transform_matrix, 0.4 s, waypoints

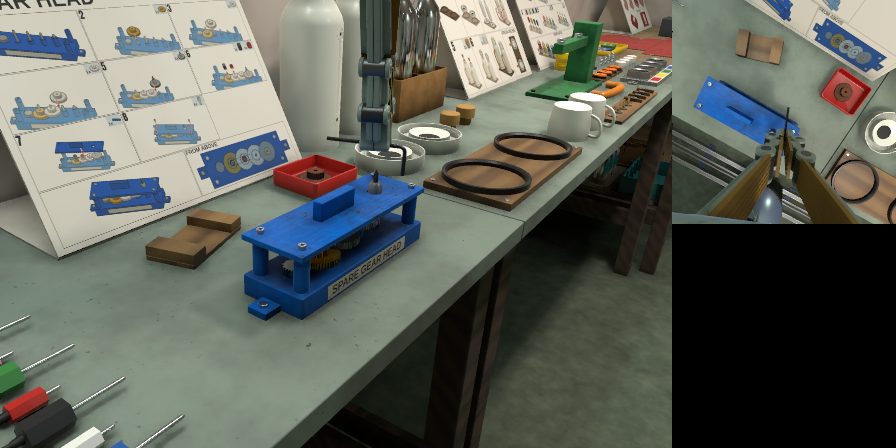R 833 199 133, -3 -1 -100, 40 -92 0, 3. Base. Camera 464 774 331, 53 -73 -42, -80 -60 4
matrix: 0.917 0.399 -0.031 0.833 0.399 -0.917 -0.010 0.199 -0.033 -0.003 -0.999 0.133; gripper: 0.003
base: 0.000 0.000 0.000

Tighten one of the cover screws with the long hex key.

matrix: 0.915 0.399 -0.065 0.835 0.398 -0.917 -0.030 0.200 -0.071 0.001 -0.997 0.128; gripper: 0.000
